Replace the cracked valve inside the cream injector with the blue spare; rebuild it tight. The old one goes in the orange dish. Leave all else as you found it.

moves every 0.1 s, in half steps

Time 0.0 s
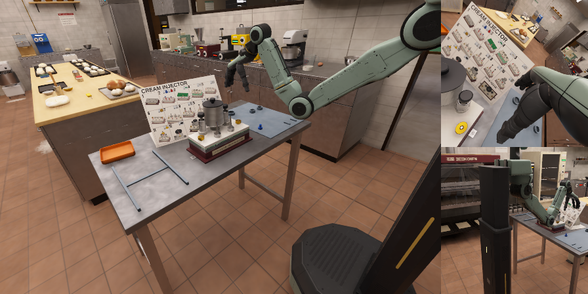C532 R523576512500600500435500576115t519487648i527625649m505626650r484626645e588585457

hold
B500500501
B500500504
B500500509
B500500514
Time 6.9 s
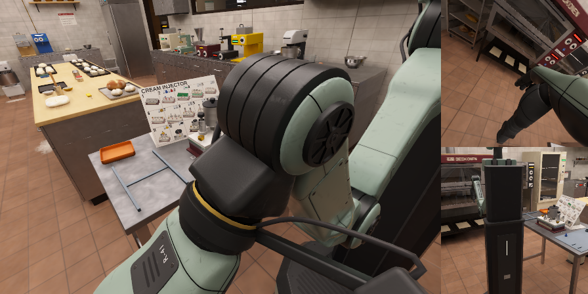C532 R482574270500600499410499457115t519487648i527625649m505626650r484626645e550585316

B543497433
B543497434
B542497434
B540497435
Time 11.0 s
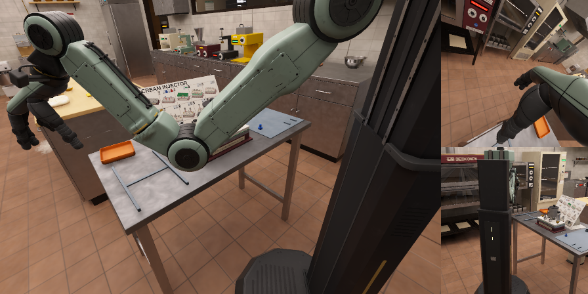C532 R396561364500600500401500517115t519487647i530625649m508626650r486549598e481570363

Rr501495475
Rr500499492
Rr500501494
R510500510500502500500
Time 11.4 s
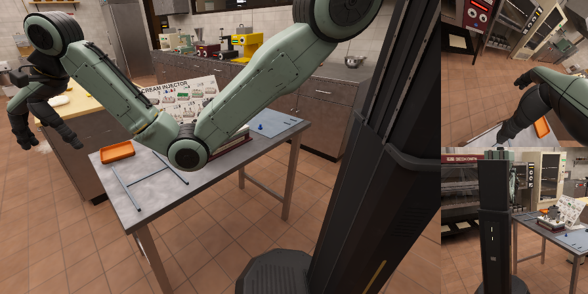C532 R396561365500600500402500517115t520487647i530625649m508626650r487548581e481570363

R524502526500504500500
R537504541501508502500
R547506554501510502500
R537506541500508500500
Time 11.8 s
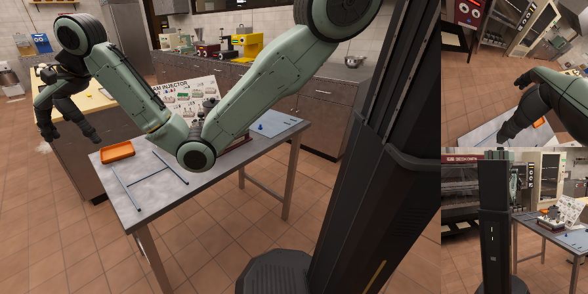C532 R404562374499600500403499523115t519487647i530625649m508626650r487549580e485574367

R516502516
hold
hold
hold
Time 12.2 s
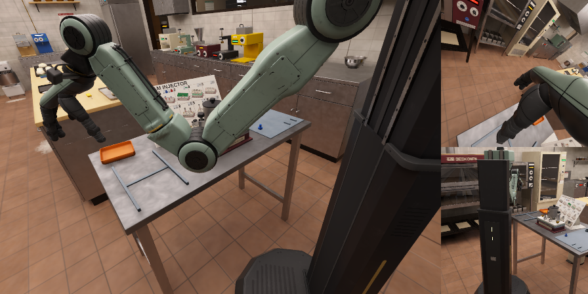C532 R405562375499600500403499524115t520487647i530625649m508626650r487549580e486575368

hold
R500500500
R500502500e506496499
Re513492499
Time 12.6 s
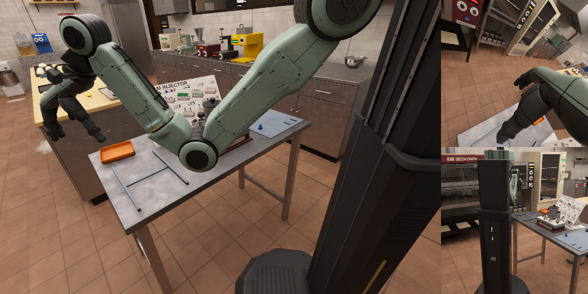C532 R405562375499600500403499524115t520487647i530625649m508626650r487549580e486575368

Re518488499
Re521488497
Re524484498
Re524482498
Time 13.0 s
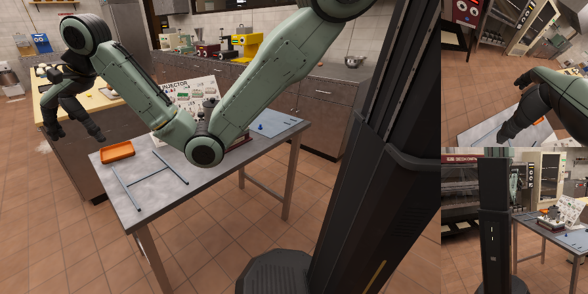C532 R405562375499600500403499524115t519487647i530625649m508626650r487549580e490571368

Re524482498
Re524480498
Re524480498
R500500500e520482498
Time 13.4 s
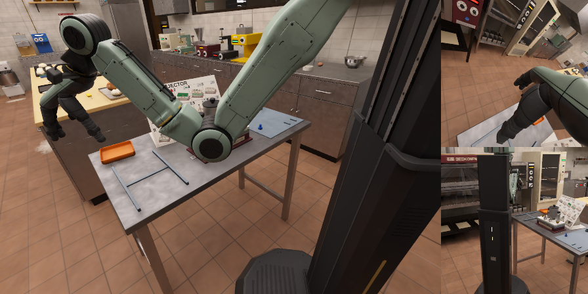C532 R405562375499600500403499524115t520487647i530625649m508626650r487549580e496567367

R500500500e515486498
Re511490499
hold
hold
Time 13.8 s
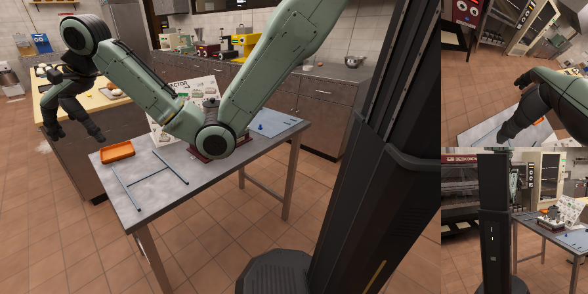C532 R405562375499600500403499524115t520487647i530625649m508626650r487549580e498565367

hold
hold
R529502532501506502500
R560506565501512502500
R572508579501516502500
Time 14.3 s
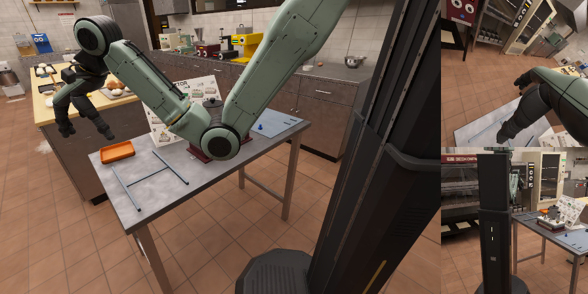C532 R411563382498600501404498528115t520487647i530625649m508626650r487549580e503568369

R569508578501516502500
R568510576501514502500
R567512575502514499500
R568510576502514499500
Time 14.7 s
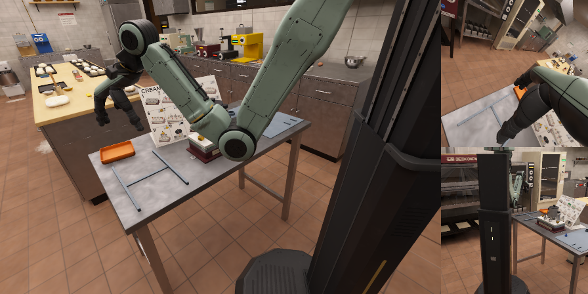C532 R427565398496600502408496539115t520487647i530625649m508626650r487549580e514573374

R569510578503516501500
R569510578503516501500
R568508576500514500500
R567508575500514500500
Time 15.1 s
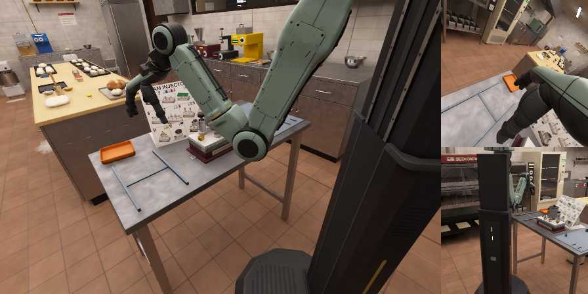C532 R442567416495600503413495549115t520487647i530625649m508626650r487549580e524576378

R567510575503516501500
R566510576503516501500
R567510575503514501500
R568508576503514501500
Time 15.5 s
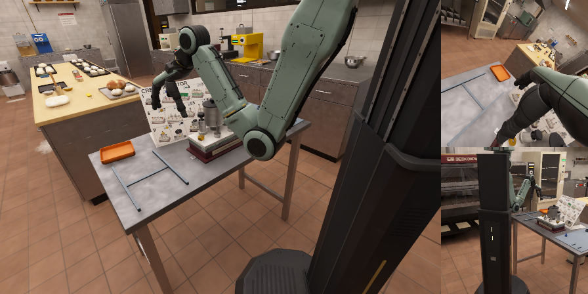C532 R457569432494600504419493558115t520487647i530625649m508626650r487549580e533578380

R567510575503514501500
R567510575503516501500
R568510576503516501500
R567510575502516499500
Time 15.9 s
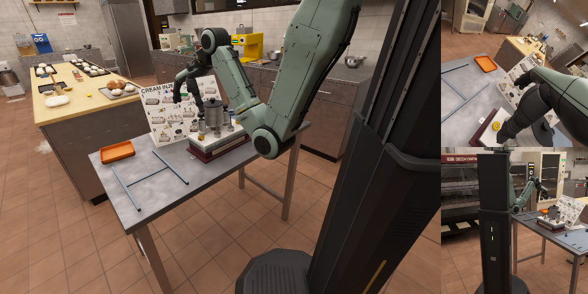C532 R472571449493600506426491567115t520487647i530625649m508626650r487549580e539579382

R567510575503514501500
R560508570503514501500
R554508559502512499500
R543506547503510501500
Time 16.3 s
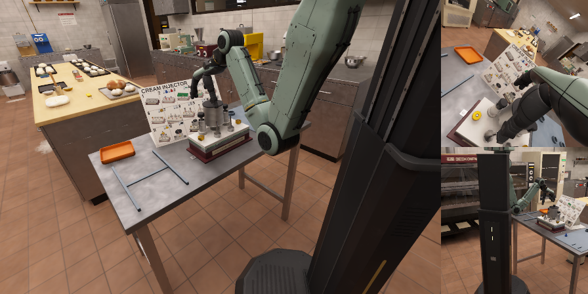C532 R486573464493600507433490574115t520487647i530625649m508626650r487549580e543579386

R532504537503508501500
R518502520
hold
hold
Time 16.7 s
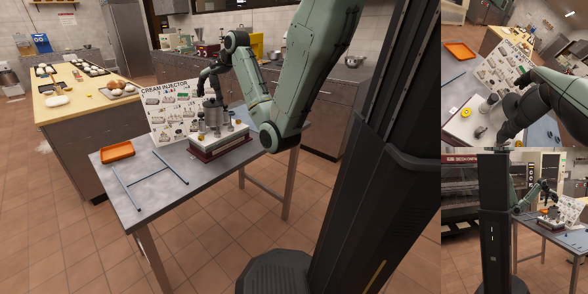C532 R491574469493599508436489576115t520487647i530625649m508626650r487549580e544578387

hold
hold
R501510518495502496500
R505520536491504492500
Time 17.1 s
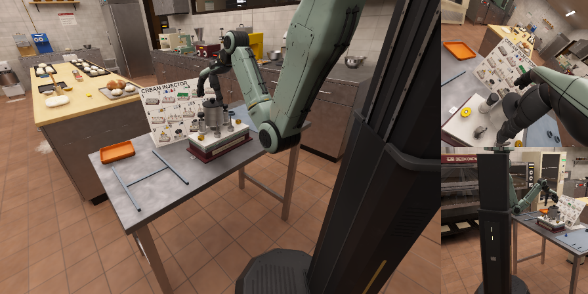C532 R491575470494600507436491577115t520487647i530625649m508626650r487549580e543578388

R504532544488504491500
R505540541489504493500
R505540525
R503534505
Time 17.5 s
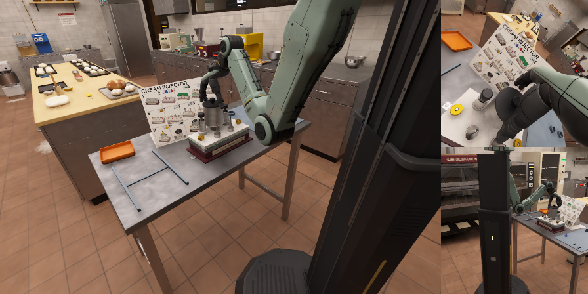C532 R492583478500600499438501578115t520487647i530625649m508626650r487549580e542576394

R501526497
R499518498
R500510500
R500504500
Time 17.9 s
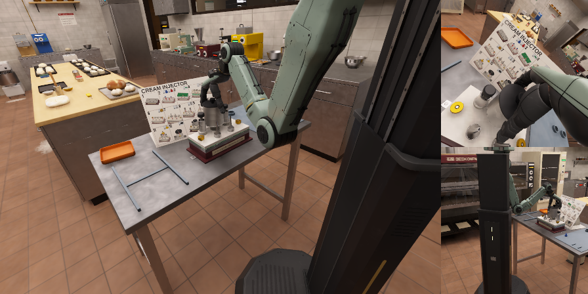C532 R492587478500600500438500578115t520487647i530625649m508626650r487549580e543577391

hold
hold
hold
hold
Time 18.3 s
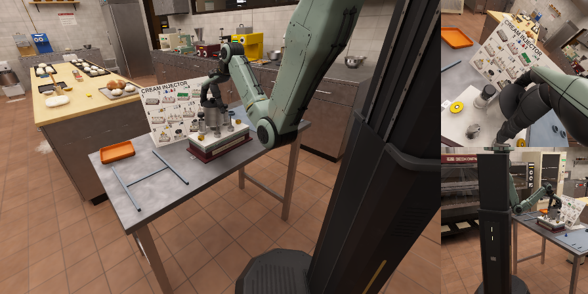C532 R492587478500600500438500579115t520487647i530625649m508626650r487549580e543577391

Rt500503501i500494501m500497500
Rt500505501i500493501m500495500
Ri500494500m500495500
Rt500505500i500496500m500495500
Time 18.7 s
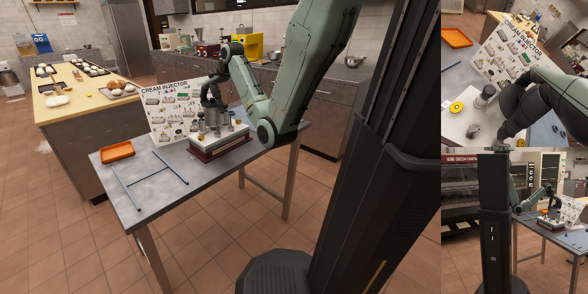C532 R492587478500600500438500579109t520492649i530618650m508621650r487549580e543577391

Rt500505500i500496500m500495500
Rt500505500i500495500m500495500
Rt500505500i500495500m500495500
Rt500505500i500496500m500495500
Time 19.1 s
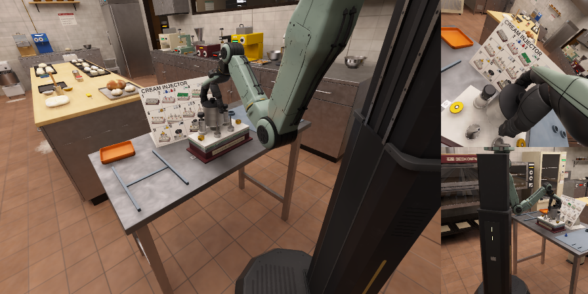C532 R492587478500600500438500579097t520498649i530612650m508615650r487549580e543577391

Rt500505500i500495500m500495500
Rt500505500i500495500m500495500
Rt500505500i500495500m500495500
Rt499500500i500501500m500495500
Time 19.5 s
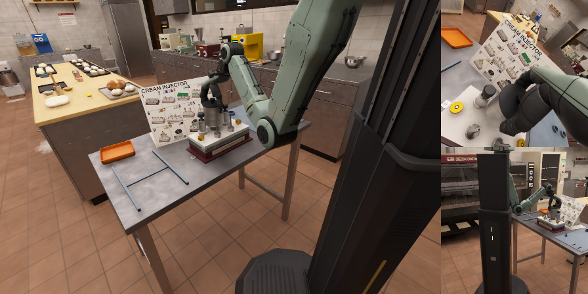C532 R492587478500600500438500579088t520502648i530608650m508609650r487549580e543577391

Rt500502500i500499500m500499500
Rt500510501i500495501m500497500r500500499
Rt500519500i500491500m500493499r500500496
Rt501523500i500489500m500490499
Ri499489500r500500496
Rt501522499i499488500m500489499r500500497
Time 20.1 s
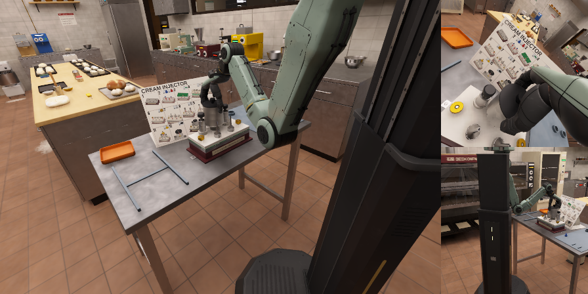C532 R492587478500600500438500579085t520504649i531607650m508608650r487549575e543577391

R500496500r500500497
R500488500r500501497
R500476500
R500466500t501522500r500501497
